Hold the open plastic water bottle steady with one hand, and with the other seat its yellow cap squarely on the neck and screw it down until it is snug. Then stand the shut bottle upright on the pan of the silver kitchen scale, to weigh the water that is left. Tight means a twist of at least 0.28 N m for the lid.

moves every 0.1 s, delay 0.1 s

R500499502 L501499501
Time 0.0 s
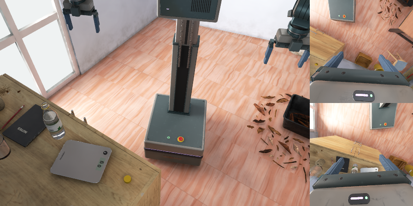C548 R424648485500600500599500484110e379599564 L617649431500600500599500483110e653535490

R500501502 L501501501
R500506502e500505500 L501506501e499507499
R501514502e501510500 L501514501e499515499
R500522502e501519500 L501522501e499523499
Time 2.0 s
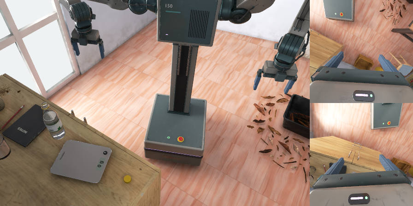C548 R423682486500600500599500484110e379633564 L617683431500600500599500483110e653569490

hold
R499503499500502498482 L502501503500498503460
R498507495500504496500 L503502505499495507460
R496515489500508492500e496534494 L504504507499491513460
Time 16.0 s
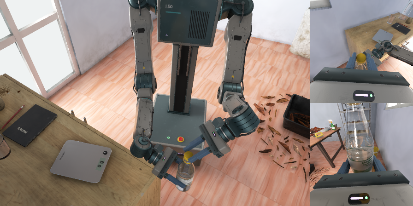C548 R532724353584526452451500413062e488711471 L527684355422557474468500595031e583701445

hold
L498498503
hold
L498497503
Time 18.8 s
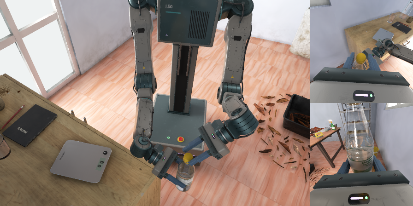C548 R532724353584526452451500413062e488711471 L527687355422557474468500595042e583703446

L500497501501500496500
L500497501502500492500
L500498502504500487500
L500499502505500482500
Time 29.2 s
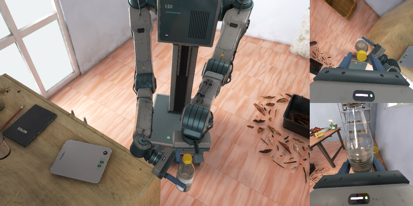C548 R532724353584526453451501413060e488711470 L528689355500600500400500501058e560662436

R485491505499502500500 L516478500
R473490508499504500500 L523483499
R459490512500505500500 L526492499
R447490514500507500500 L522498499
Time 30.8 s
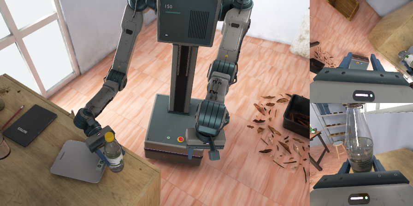C548 R458715369564526428425500434060e445725494 L538684354500600500400500501058e565662435

R433494518500509500500
R433496518500509500500
R437500517500509500500
R442503516499509500500
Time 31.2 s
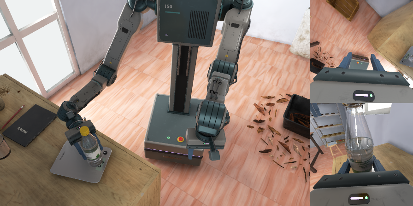C548 R438715374558526422420501441060e434724500 L538684354500600500400500501058e565662435

R453507513499507500500
R466510510500506501500
R479511506
R489509504500503500500
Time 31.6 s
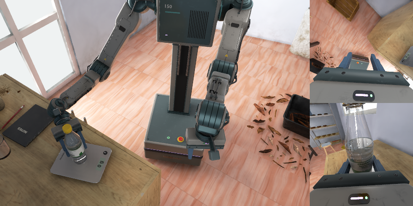C548 R422718377551526418415500448060e425721507 L538684354500600500400500501058e565662435

R495508503
R498507502
R500504502
hold
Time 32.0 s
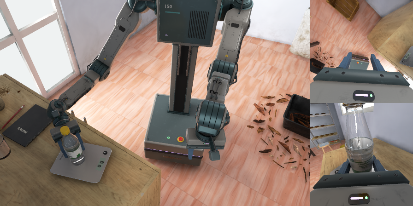C548 R420721378550526417414501449060e424722508 L538684354500600500400500501058e565662435

hold
R501500501
hold
hold
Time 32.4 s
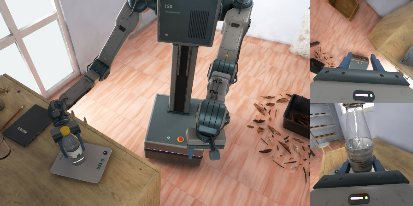C548 R420721378550526417414500449060e424722508 L538684354500600500400500501058e565662435

hold
hold
L502499501
hold
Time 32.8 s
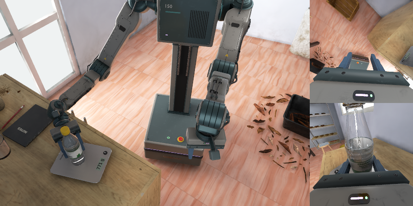C548 R420721378550526417414500449060e424722507 L538684354500600500400500501058e565662435

hold
R501500501500501500540 L502500501
R501500501500501500540
R501500501500500500540
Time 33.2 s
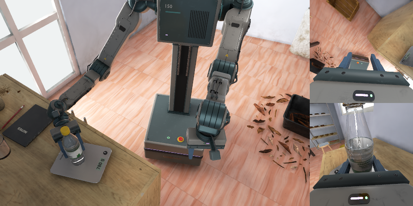C548 R420721378549526417414500449060e424722508 L538684354500600500400500501058e565662434

R501500501500500500540
R501500501500500500540
R501499501500500500520
R502498501 L502498502
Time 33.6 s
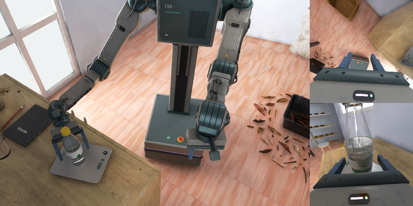C548 R420722378549526417414500449100e425722508 L538685354500600500400500501058e565662434

hold
hold
R501498501
R500498503
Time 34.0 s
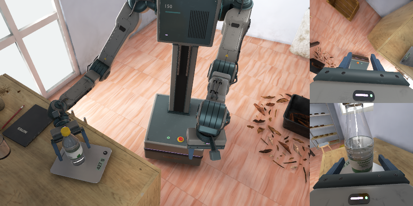C548 R421722378549526417414500449105e425722508 L538685354500600500400500501058e565662434

R497498508
R492497516
R486495527
R481492537
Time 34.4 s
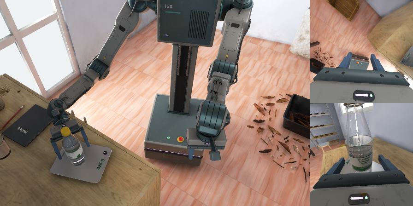C548 R419722381549526417414501449105e423722510 L538685354500600500400500501058e565662434

R476490546
R475487548
R476485546
R481486538
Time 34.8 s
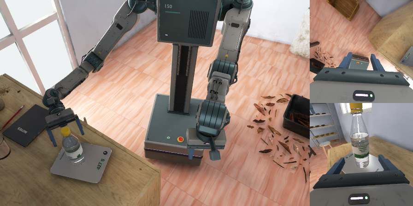C548 R409718396549526417414500449105e411719527 L538684354500600500400500501058e565662434

R486488528
R493492517
R497495508
hold
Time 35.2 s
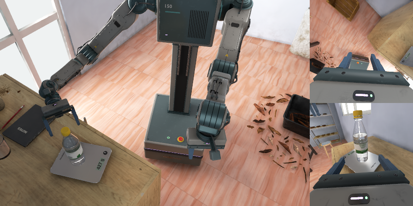C548 R406716403549526417414500449105e406716534 L538684354500600500400500501058e565662434

hold
hold
hold
hold
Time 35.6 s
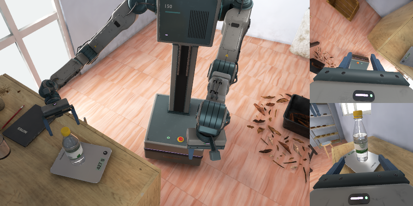C548 R405716403549526417414501449105e405716535 L538684354500600500400500501058e565662434

R502498501
hold
hold
hold
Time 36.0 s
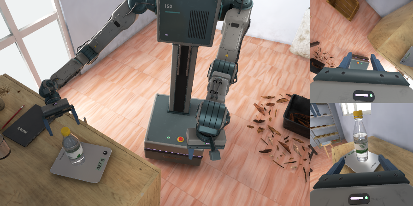C548 R405716404549526417414500449105e405716535 L538685354500600500400500501058e565662434

done
